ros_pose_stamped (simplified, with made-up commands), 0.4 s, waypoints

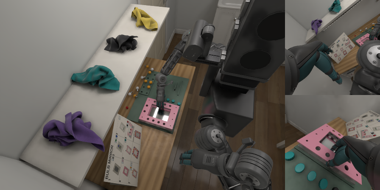R 363 -99 68, -10 0 -100, -11 99 1, 43, tips 18 22 128, 23 82 129, 1 79 131, -16 77 125. L 71 374 574, 0 0 -100, -100 0 0, 96, tips 15 12 123, 21 -106 124, 4 -106 125, -13 -107 122. Base. Camera 159 537 1250, 28 -47 -84, -93 -36 -11
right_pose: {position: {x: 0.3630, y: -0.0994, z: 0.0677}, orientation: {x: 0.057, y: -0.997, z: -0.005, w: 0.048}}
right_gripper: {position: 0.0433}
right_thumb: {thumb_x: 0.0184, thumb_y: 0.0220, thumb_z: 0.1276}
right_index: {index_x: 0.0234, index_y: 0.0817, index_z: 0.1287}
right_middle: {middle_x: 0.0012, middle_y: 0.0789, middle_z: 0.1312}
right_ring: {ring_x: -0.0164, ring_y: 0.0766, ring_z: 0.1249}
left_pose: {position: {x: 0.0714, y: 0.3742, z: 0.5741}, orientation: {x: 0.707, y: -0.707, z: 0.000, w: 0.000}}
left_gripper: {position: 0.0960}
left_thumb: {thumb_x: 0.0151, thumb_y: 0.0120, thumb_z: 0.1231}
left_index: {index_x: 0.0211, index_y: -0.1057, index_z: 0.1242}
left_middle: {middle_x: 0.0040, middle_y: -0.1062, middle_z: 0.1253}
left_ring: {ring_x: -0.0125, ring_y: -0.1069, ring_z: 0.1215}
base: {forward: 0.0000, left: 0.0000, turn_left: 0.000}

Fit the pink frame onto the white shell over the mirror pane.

right_pose: {position: {x: 0.3629, y: -0.0992, z: 0.0633}, orientation: {x: 0.057, y: -0.997, z: -0.007, w: 0.048}}
right_gripper: {position: 0.0286}
right_thumb: {thumb_x: 0.0159, thumb_y: 0.0486, thumb_z: 0.1220}
right_index: {index_x: 0.0232, index_y: 0.0741, index_z: 0.1284}
right_middle: {middle_x: 0.0020, middle_y: 0.0698, middle_z: 0.1294}
right_ring: {ring_x: -0.0145, ring_y: 0.0656, ring_z: 0.1230}
left_pose: {position: {x: 0.0715, y: 0.3743, z: 0.5742}, orientation: {x: 0.707, y: -0.707, z: 0.000, w: 0.000}}
